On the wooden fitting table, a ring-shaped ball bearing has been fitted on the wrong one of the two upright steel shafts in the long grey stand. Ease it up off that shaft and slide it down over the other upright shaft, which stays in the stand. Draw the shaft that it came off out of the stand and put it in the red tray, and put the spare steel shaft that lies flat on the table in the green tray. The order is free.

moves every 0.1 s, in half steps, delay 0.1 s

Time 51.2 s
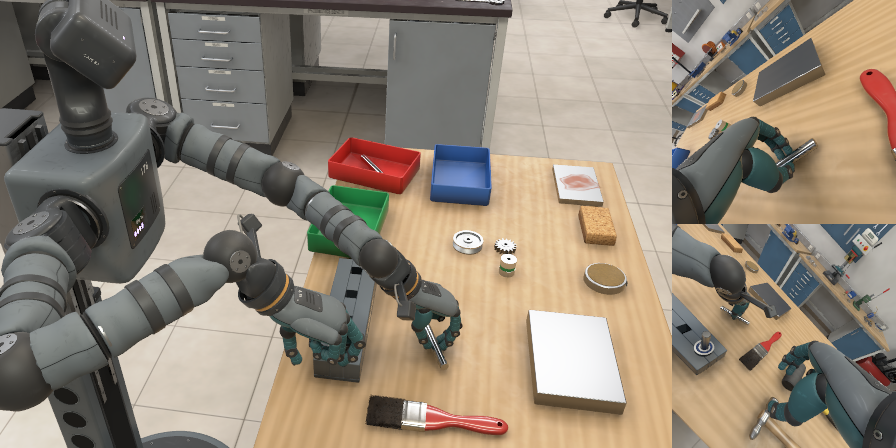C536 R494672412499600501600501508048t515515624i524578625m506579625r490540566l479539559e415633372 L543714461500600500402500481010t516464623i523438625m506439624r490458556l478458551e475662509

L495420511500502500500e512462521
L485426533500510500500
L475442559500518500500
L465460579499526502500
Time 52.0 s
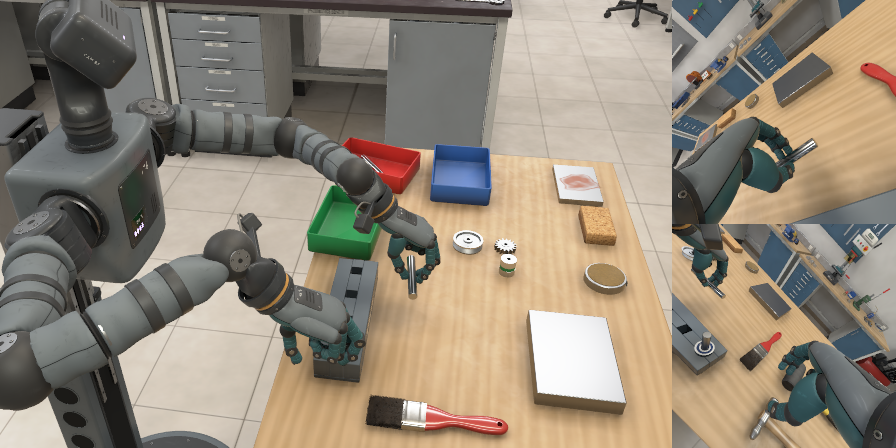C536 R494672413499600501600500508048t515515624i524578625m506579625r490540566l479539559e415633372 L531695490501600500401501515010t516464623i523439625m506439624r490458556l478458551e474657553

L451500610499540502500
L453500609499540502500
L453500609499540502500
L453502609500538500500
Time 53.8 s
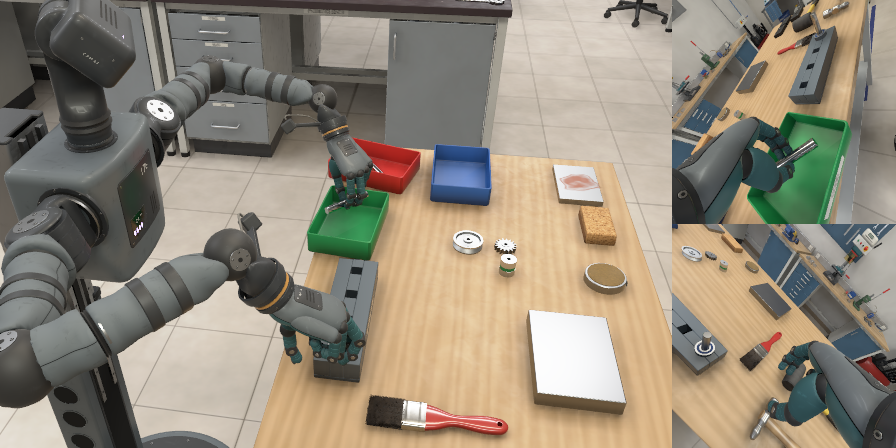C536 R494672413499600501600501508048t515515624i524578625m506579625r490540566l479539559e415633372 L505700554500600499441501581010t516464623i523439625m506439624r490458556l478458551e430644593

hold
L497500497
hold
hold
hold
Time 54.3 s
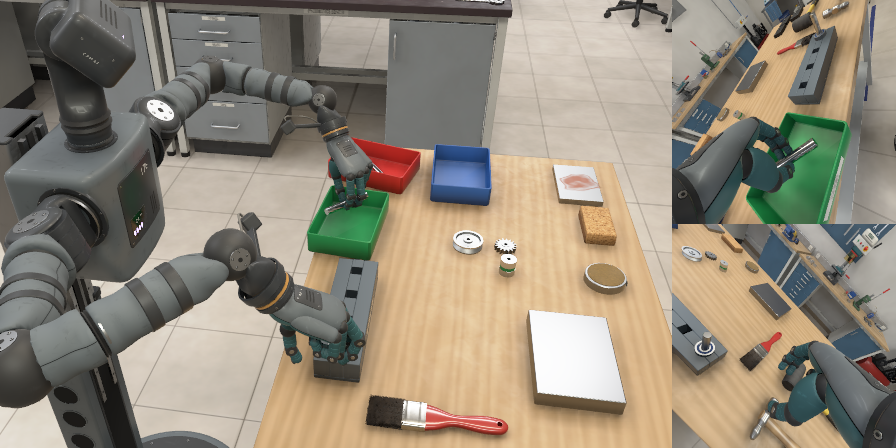C536 R494672413499600501600501508048t515515624i524578625m506579625r490540566l479539559e415633372 L505701553500600499442501581010t516464623i523439625m506439624r490458556l478458551e430644593

L498506499502500501500
L500518500
L502536501
L500550500
L498550499500500500500
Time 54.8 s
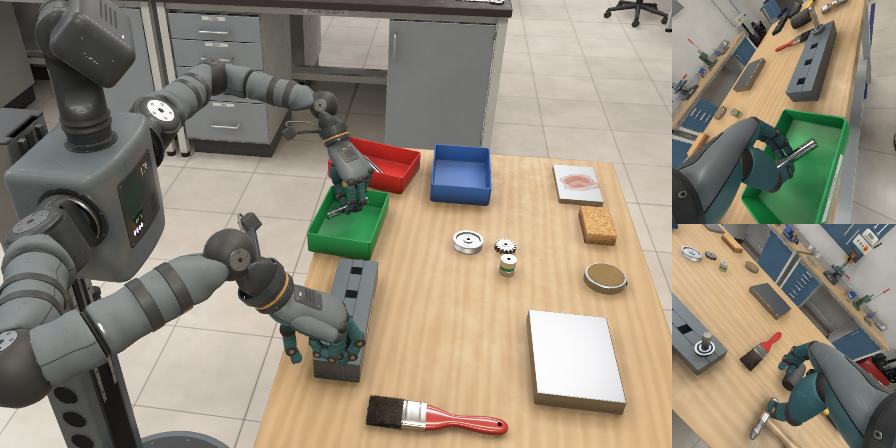C536 R494672413499600501600500508048t515515624i524578625m506579625r490540566l479539559e415633372 L506707554500600500441500581010t516464623i523439625m506439624r490458556l478458551e432646593

L498542499
L498528499
L496516499t501489497i499506498m500506498r500499500
Lt500496499i500502499m500502499
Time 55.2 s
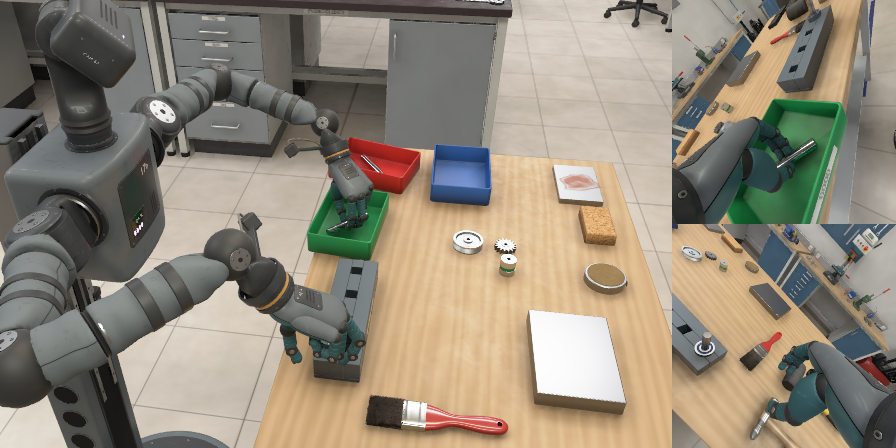C536 R494672413499600501600501508048t515515624i524578625m506579625r490540566l479539559e415633372 L506716554500600500442500581010t516464623i523439625m506439624r490458556l478458551e433648592

L498500499t500501500i500499500m500499500r500501500
Li500498500r500501500
Lt500501500i500498500m500498500
Lt500502500i500498500m500497500
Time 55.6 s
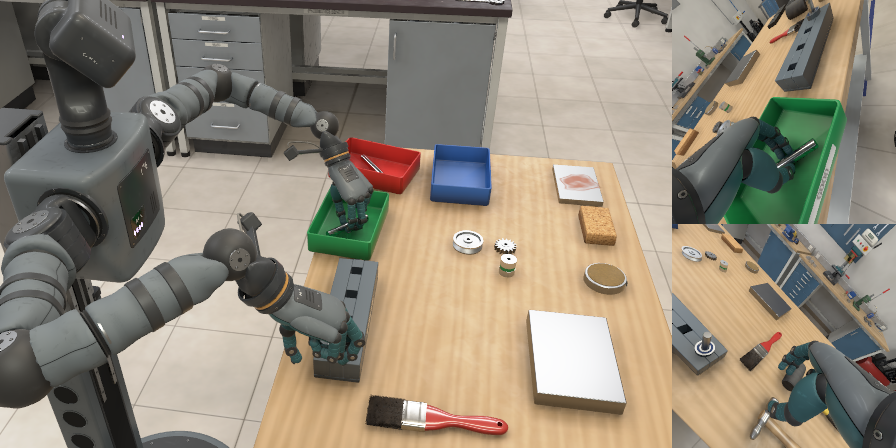C536 R494672413499600501600500508048t515515624i524578625m506579625r490540566l479539559e415633372 L506716554500600500442500581014t516466623i523437625m506437625r490458556l478458551e433649592

Lt500504500i500497500m500496500
Lt500504500i500497500r500500501l500501501
Lt500505500m500498500r500502503l501503503
Lt500504501i500498500r500501506l500501504
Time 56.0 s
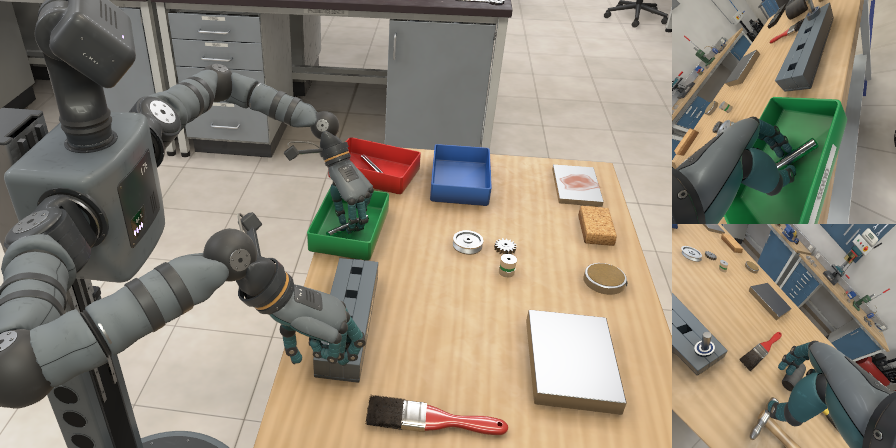C536 R494672413499600501600501508048t515515624i524578625m506579625r490540566l479539559e415633372 L506716554500600500442500581021t516469623i523434625m506433625r490458556l478458551e433649592

Lt500503501m500499500l501501503
Lt500502501r500500503l501501505
Lr500500502l501501504
Lr500500502l500500504
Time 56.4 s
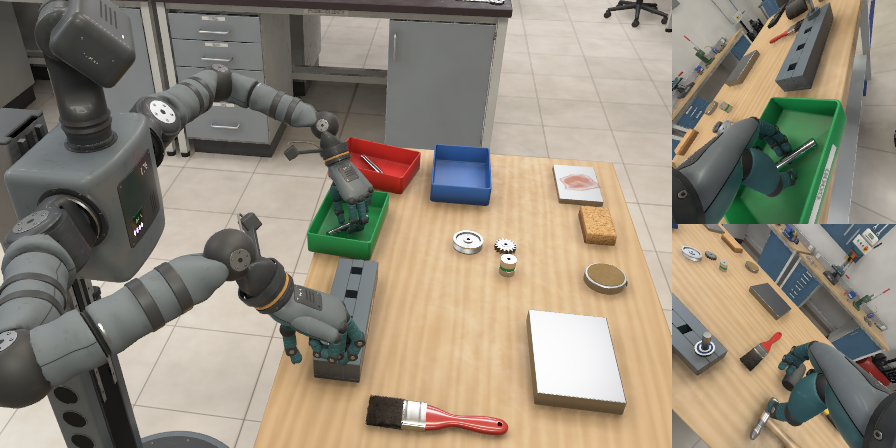C536 R494672413499600501600501508048t515515624i524578625m506579625r490540566l479539559e415633372 L506716554500600500442500581026t515474624i523432625m506432625r490459562l479461556e433649592

Lr500500502l500500502
Lr500500502
Lr500500502
Rt500497500i500503500m500503500 L498496499
Rt500492500i500508500m500508500 L498486499
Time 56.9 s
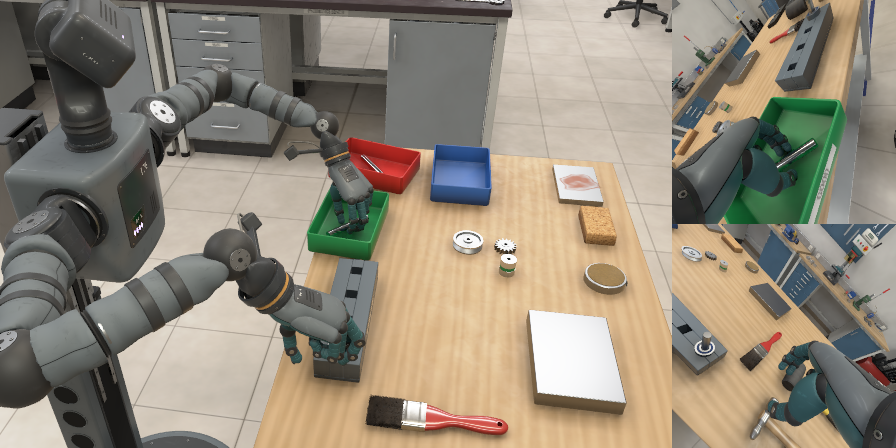C536 R494672413499600501600501508050t515515624i524579625m506579625r490540566l479539559e415633372 L506716554500600500442500581027t515474624i523432625m506432625r490460566l479461560e433648592

Rt500492500 L497472497
Ri500505500 L497448497
L498424499t500503500i500497501m500497501
L492402498t500509500i500491501m500491501
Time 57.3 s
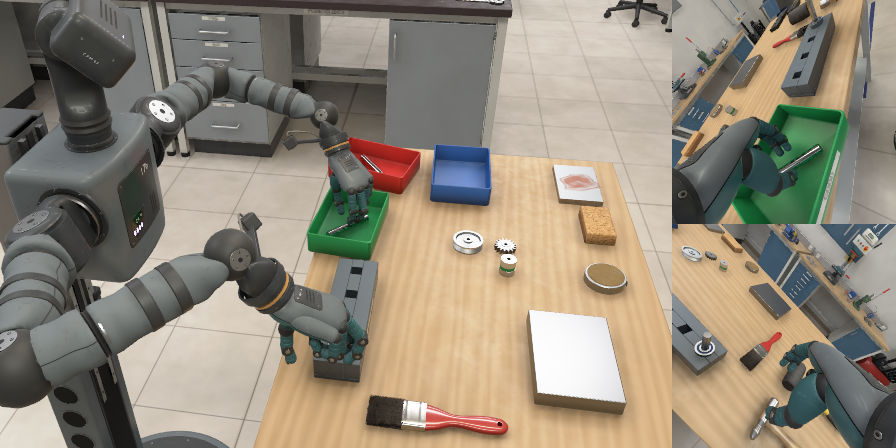C536 R494672413499600501600501508064t515507624i524586625m506586625r490540566l479539559e415633372 L506707553500600500442500581027t515474624i523432625m506432625r490460566l479461560e432647593

L485390495t500514500i500486500m500486500
L473396492t500515500i500485500m500485500
L466414489
L471442491
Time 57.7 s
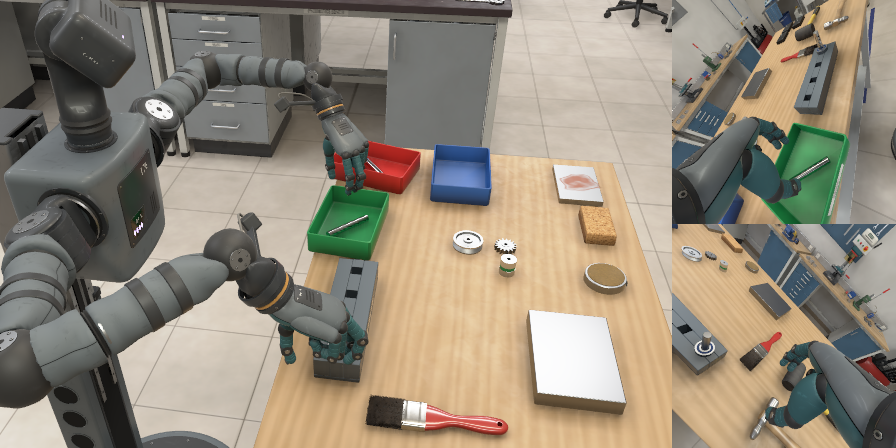C536 R494672413499600501600501508065t515507624i524587625m506586625r490540566l479539559e415633372 L501683552500600500441500581062t515491625i523414626m506415626r490460566l479461560e427641594

L481466494t500502500
L490484497
hold
hold
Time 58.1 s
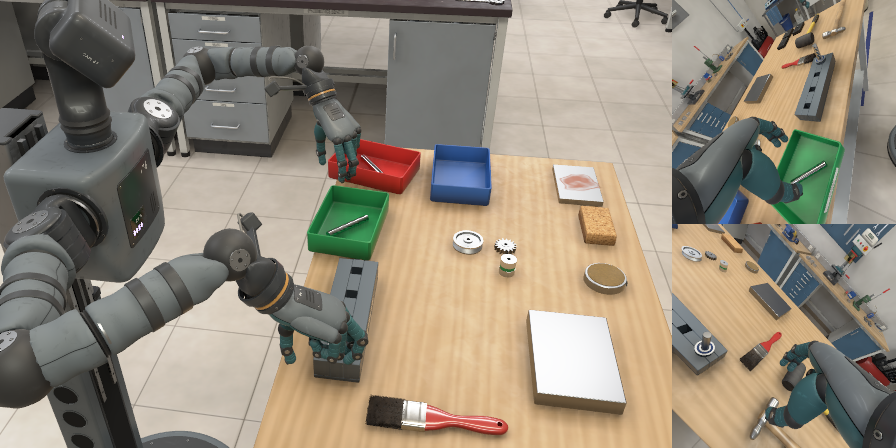C536 R494672413499600501600501508065t515507624i524587625m506586625r490540566l479539559e415633372 L499678551500600500441500581065t515493625i523413626m506413626r490460566l479461560e425640594

hold
hold
hold
hold
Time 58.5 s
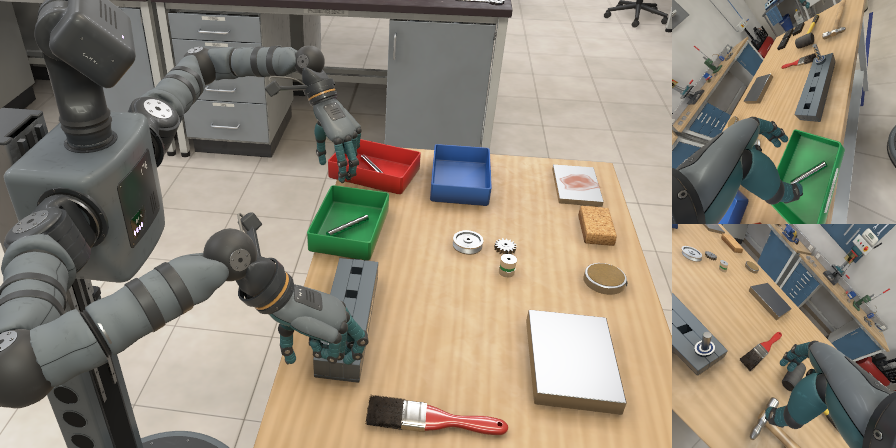C536 R494672413499600501600501508065t515507624i524587625m506586625r490540566l479539559e415633372 L499678551500600500442500581065t515493625i523413626m506413626r490460566l479461560e426640594

hold
hold
hold
hold
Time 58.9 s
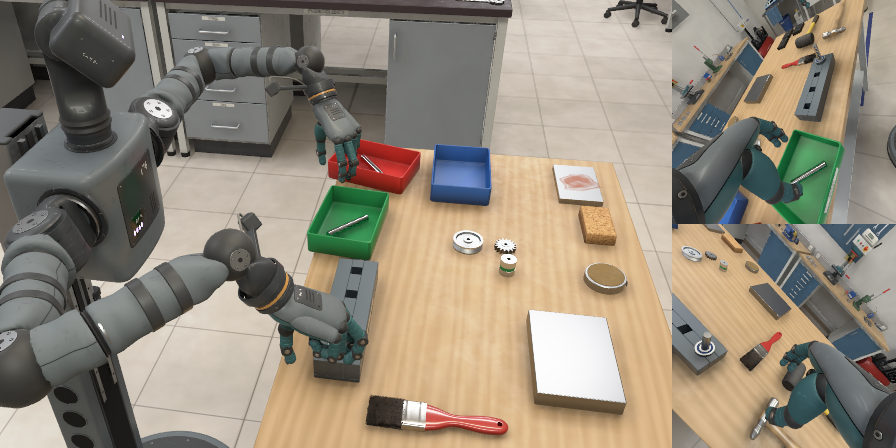C536 R494672413499600501600501508065t515507624i524587625m506586625r490540566l479539559e415633372 L499679551500600500442500581065t515493625i523413626m506413626r490460566l479461560e426640594

done
